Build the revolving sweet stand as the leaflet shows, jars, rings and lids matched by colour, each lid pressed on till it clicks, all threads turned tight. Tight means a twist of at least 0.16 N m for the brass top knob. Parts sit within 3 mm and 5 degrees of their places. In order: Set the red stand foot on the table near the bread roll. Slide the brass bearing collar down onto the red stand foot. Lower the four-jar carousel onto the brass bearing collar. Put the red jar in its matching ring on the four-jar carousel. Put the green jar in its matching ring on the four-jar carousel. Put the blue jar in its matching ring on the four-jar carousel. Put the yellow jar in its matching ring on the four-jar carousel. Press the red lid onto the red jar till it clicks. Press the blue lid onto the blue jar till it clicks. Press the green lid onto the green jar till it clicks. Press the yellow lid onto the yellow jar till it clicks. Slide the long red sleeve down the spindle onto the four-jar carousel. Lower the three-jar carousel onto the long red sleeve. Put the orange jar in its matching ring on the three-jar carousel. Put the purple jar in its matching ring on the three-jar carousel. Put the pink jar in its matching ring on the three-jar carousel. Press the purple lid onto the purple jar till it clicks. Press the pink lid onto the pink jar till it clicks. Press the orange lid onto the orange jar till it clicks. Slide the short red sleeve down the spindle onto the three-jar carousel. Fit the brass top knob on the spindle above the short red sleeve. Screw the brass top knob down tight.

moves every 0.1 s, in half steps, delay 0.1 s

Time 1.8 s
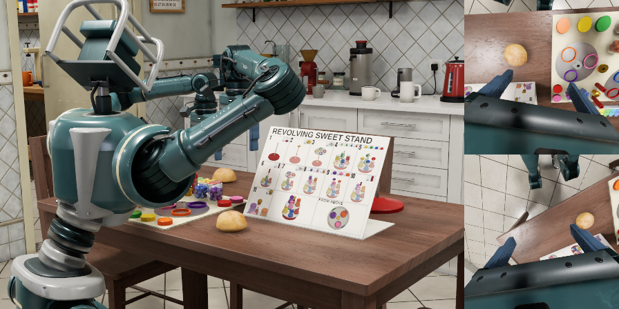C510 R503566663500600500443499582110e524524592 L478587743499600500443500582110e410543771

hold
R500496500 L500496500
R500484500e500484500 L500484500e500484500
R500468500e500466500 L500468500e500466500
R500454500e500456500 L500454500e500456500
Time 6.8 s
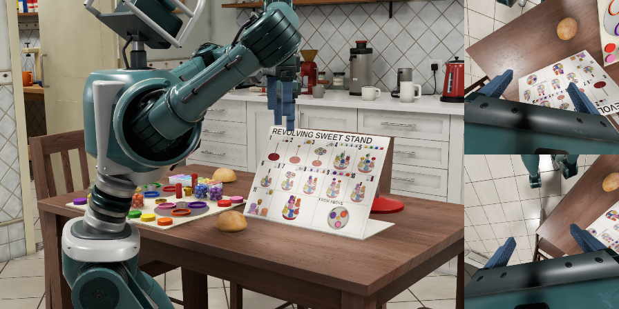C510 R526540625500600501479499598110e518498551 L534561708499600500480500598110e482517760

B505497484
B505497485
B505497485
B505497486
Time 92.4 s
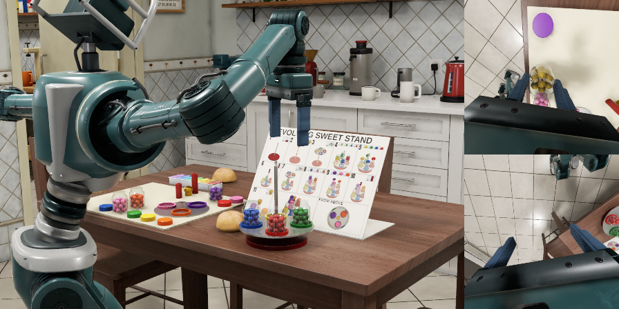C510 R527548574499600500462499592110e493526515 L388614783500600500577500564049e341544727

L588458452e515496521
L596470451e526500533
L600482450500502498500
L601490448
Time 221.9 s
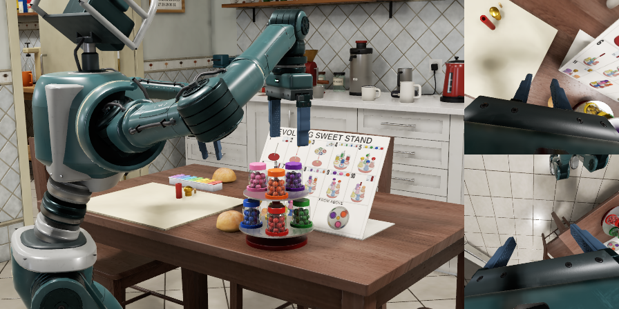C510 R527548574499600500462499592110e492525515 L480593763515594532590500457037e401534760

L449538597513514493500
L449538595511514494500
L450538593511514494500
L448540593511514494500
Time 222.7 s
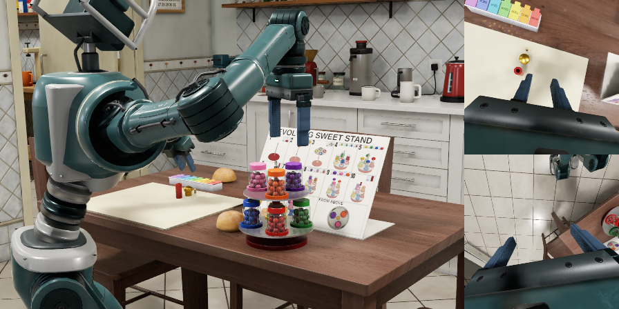C510 R527548574499600500462499592110e492525515 L458610803531586541579500439037e374542754

L464530559505504497500
L476518540
L488510519
hold
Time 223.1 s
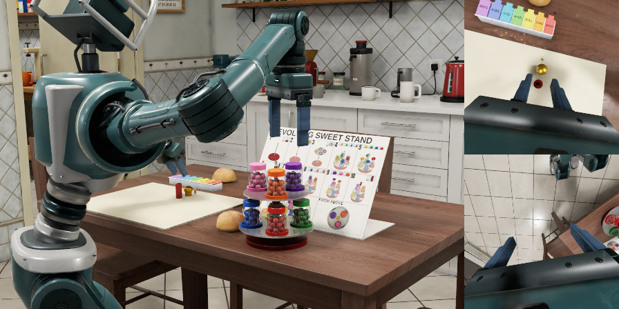C510 R527548574500600500462499592110e492525515 L451615814534584542578500437037e372543754

hold
L500500498
L500504498
L500518500
L502534500
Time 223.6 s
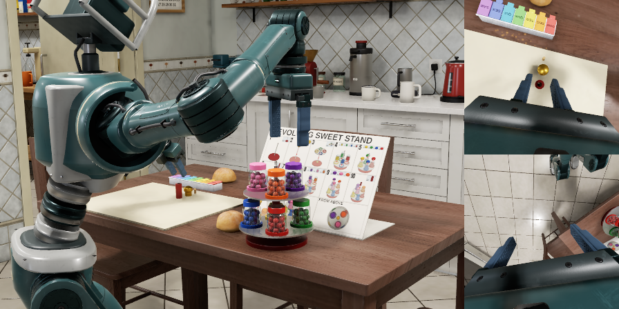C510 R527548574499600500462499592110e492525515 L450616814534584542578500437037e372543754

L502544500
L500548498
L500540498
L498528500
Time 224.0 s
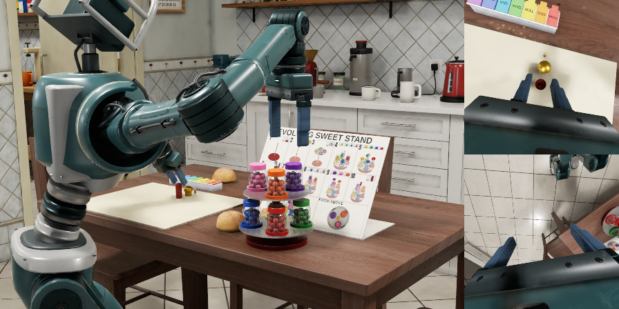C510 R527548574499600500462499592110e492525515 L451624814534584543578500437037e376543755

L500514500
hold
hold
L500500500500500500476
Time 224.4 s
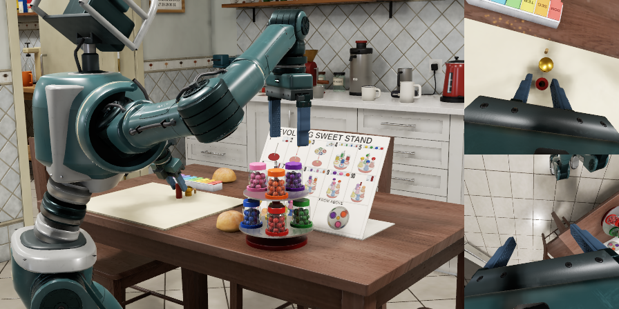C510 R527548574499600500462499592110e492525515 L451628814534584543578500437037e378543756

hold
hold
hold
hold
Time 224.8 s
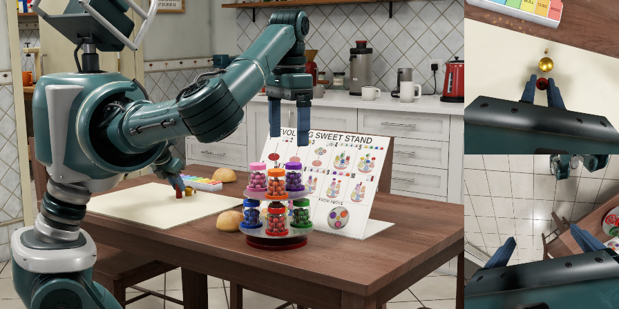C510 R527548574499600500462499592110e492525515 L451628814534584543578500437021e378543756

hold
L500496500
L500480500500500500490
L502462498500502498500
L512450481500508498500
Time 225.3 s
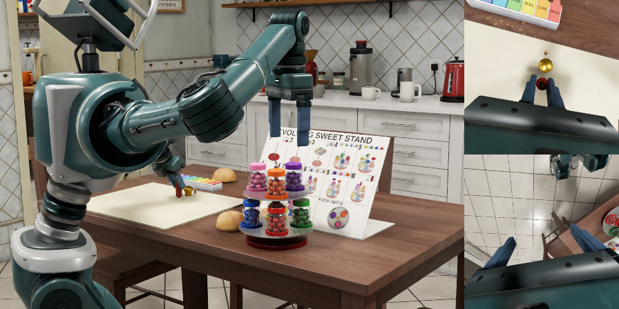C510 R527548574499600500462499592110e492525515 L451626814534584543578500437021e377543756

L524448460500514500500
L540446438500518500500
L547444424500522500500
L553446415500526500500
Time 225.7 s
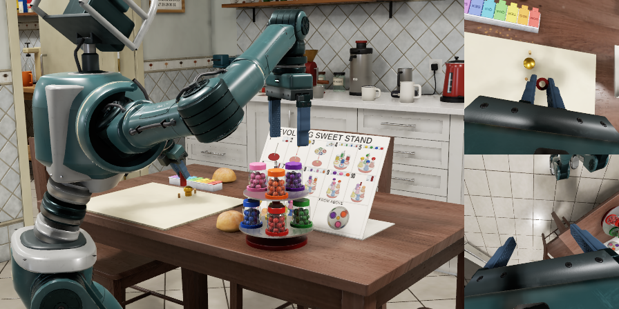C510 R527548574499600500462499592110e492525515 L457614804539584539570500429021e372543753

L556448410498526500500
L556452410498526500500
L556454410500526500500
L558454410500526500500
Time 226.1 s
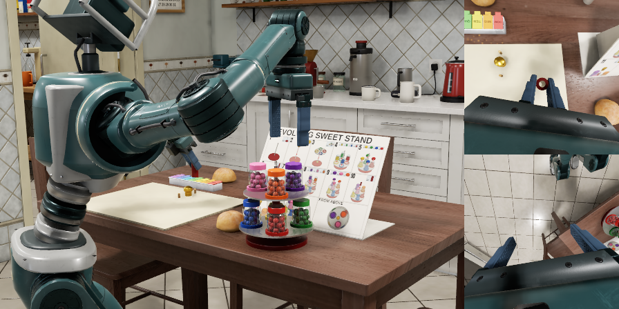C510 R527548574499600500462499592110e492525515 L469603785545584530555500417021e372543753

L558456410500524500500
L558458410500524500500
L560460407500526500500
L558460408498526500500
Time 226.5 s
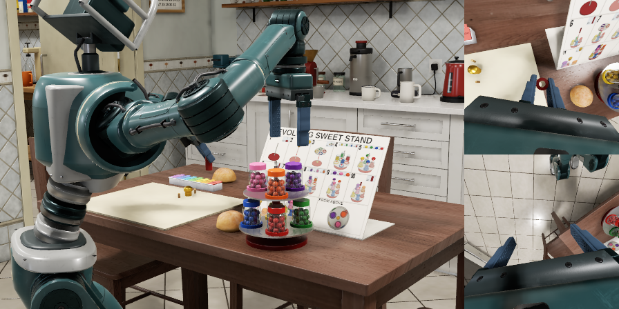C510 R527548574499600500462499592110e492525515 L481594766550584522539501408021e378541756

Re500500500 L557462406498526500500e559478516
L557462406500526500500
L560462407500526498500
L557466406498526500500
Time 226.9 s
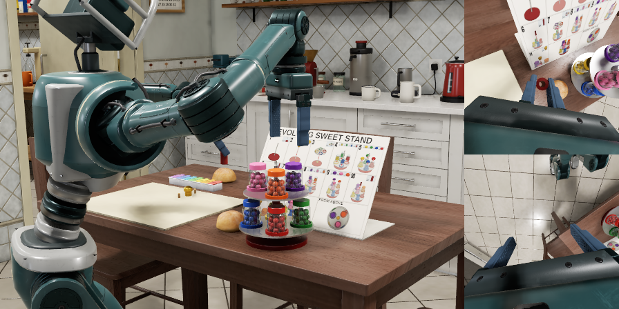C510 R527548574500600500462499592110e492525515 L494585746553584512520501402021e391537759

L557466406500524500500
L557466406500524498500e581468497
L557468404500526498500
L557468404500526500500
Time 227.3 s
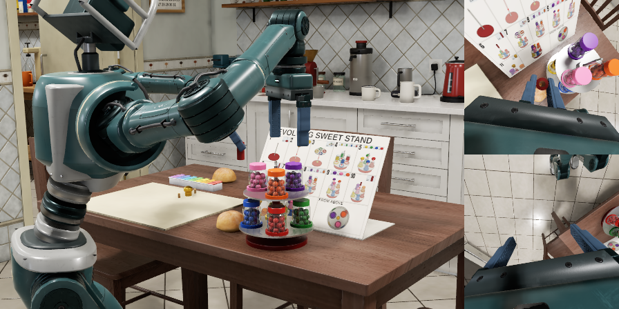C510 R527548574499600500462499592110e492525515 L507578726554584501502500400021e408532760

L557470404500524500500
L554472409500520500500
L547474416500514500500
L537482435e560478473
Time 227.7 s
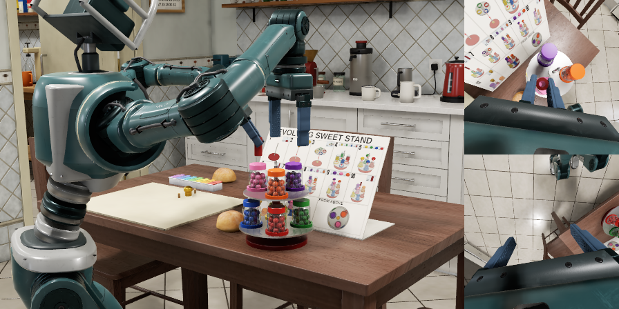C510 R527548574499600500462499592110e492525515 L519572706553584493486501401021e428526756

L526490458e539480479
L512494479498500498500
hold
hold
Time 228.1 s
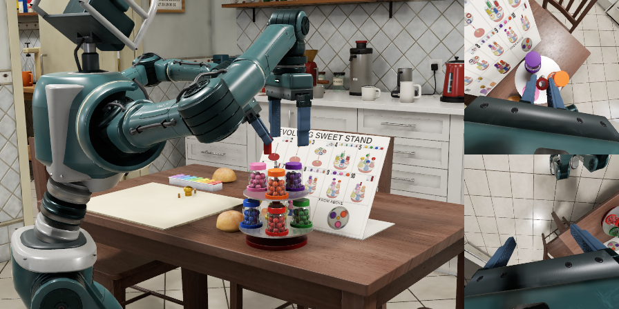C510 R527548574499600500462499592110e492525515 L523570698554584491484500401021e437523751

hold
L511506496
L520512490
L524514489
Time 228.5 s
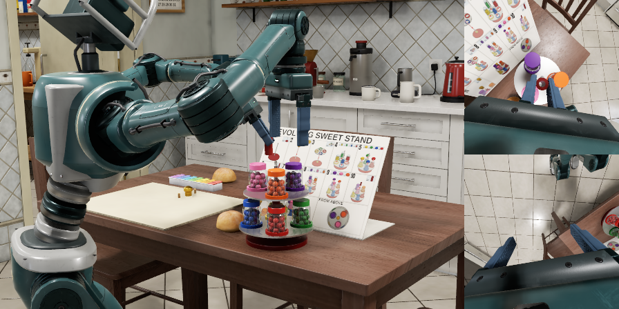C510 R527548574499600500462499592110e492525515 L525571697554584491484499401021e438523751

L520514490
L511514494
L505514497
L502514500
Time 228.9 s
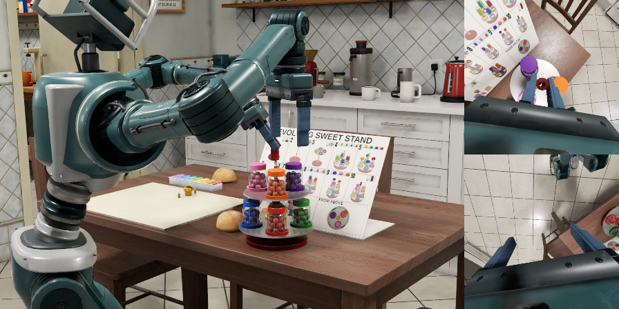C510 R527548574499600500462499592110e492525515 L528574695554584491484500401021e442524749

L500512500
L500508500
hold
hold
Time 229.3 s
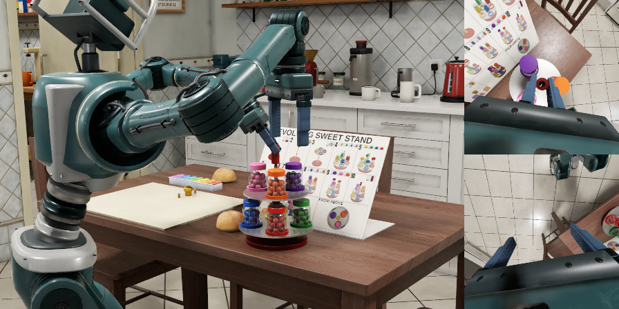C510 R527548574499600500462499592110e492525515 L528576695554584491484500401021e442525749

hold
L498506500
L498512500
L500516500
L500518500
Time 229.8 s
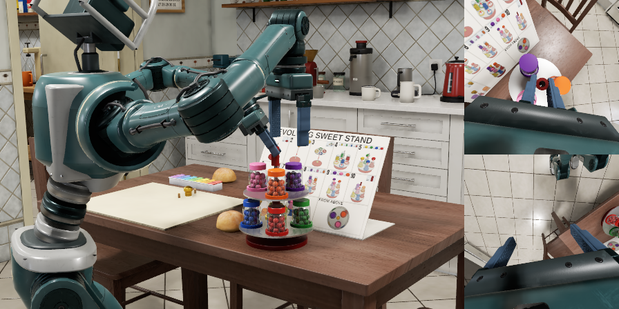C510 R527548574499600500462499592110e492525515 L528577695554584491484500401021e442526749

L500530500
L500538500
L500540500
L498532500
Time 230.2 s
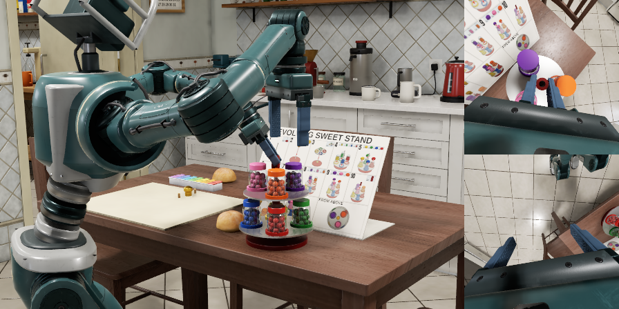C510 R527548574499600500462499592110e492525515 L529584695554584491484500401021e443529749

L498524500
L498518500
L500516500
L500514500
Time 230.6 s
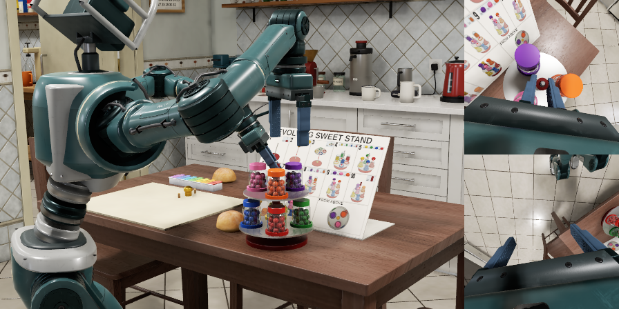C510 R527548574499600500462499592110e492525515 L528589695554584491484500401021e444532749

L500508500
hold
hold
L500500500500500500500
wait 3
L500500500500500500517
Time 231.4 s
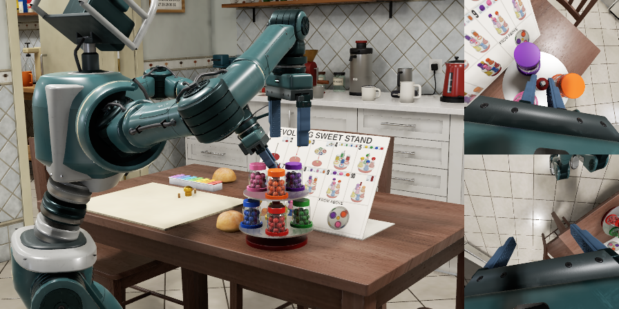C510 R527548574499600500462499592110e492525515 L528590695554584491484500401021e444532749

hold
hold
hold
L498494500
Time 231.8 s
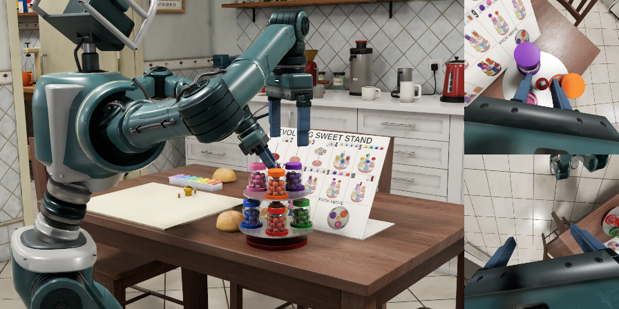C510 R527548574499600500462499592110e492525515 L528590695554584491484500401038e444532749

L492480502
L487462505
L483450506500500502500
L476448513501496504500
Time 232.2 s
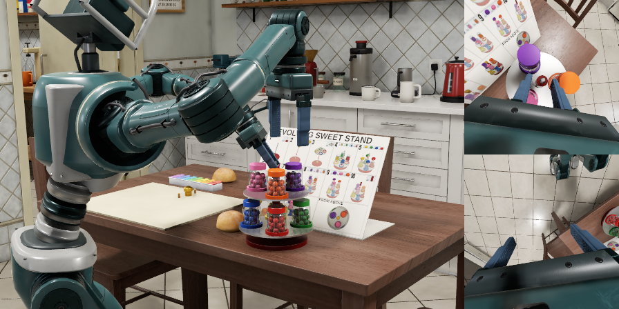C510 R527548574499600500462499592110e492525515 L526585696554584491484500401038e442531750

L466458534501486506500
L455472557500476508500
L447484579500468510500
L444494592500466510508e432496525
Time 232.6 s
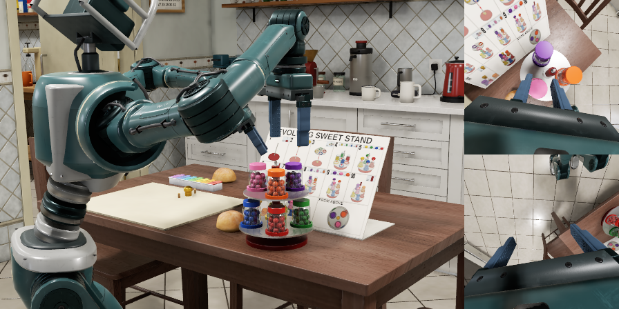C510 R527548574499600500462499592110e492525515 L518577705551586498497500400038e435527753

L445502596501466512500e431500523
L446508600499464513500e434506518
L447512597497464513500
L448516599497466513500
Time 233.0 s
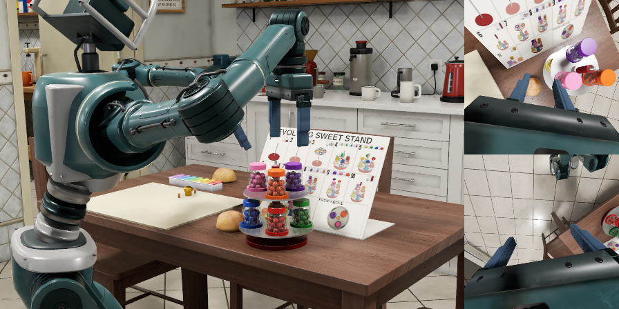C510 R527548574499600500462499592110e492525515 L506577725542590509523499403046e420527758

L450518599496466511500
L452522598496464511500
L451526596496464511500
L453530596496464511500e460512503
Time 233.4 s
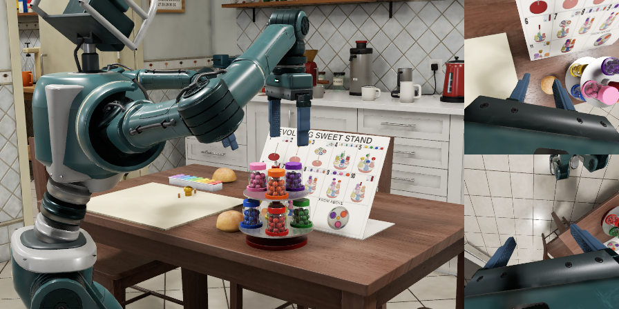C510 R527548574499600500462499592110e492526515 L495581746531594516547499412046e408531760

L453532596494466511500e467510501
L455532594494466510500e471510500
L454536592494464510500
L456536591491464508500
